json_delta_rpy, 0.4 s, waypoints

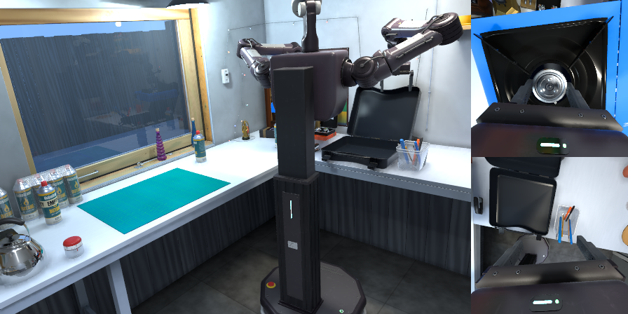R 432 -261 397, 19 3 -98, 15 -99 0, 110. L 544 283 328, 21 -2 -98, -11 -99 0, 67. Base. Camera -1376 -654 678, 76 58 -31, 58 -81 -9

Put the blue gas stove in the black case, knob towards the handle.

{"right": {"position": {"x": -1.8, "y": -0.7, "z": 0.6}, "rotation": {"roll": -0.1, "pitch": -0.1, "yaw": 0.0}}, "left": {"position": {"x": -1.8, "y": -0.8, "z": 5.9}, "rotation": {"roll": -0.3, "pitch": 0.5, "yaw": -0.2}, "grip": 0.52}, "base": {"forward": 15.0, "left": -12.8, "turn_left": -4.9}}
